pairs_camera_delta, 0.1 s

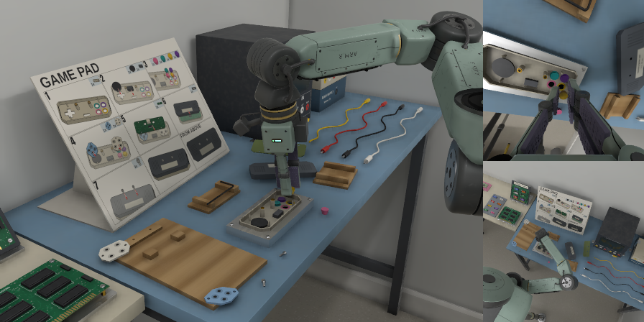R 87 42 965, 14 83 53, 22 -55 81, 13. Base. Camera 487, 0 -91 -41

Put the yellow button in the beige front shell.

position x=+0 y=+3 z=+1 rotation rx=-0.1 ry=+0.1 rz=+0.0 grip=-4 | base forward=+0 left=+0 turn_left=+0.0
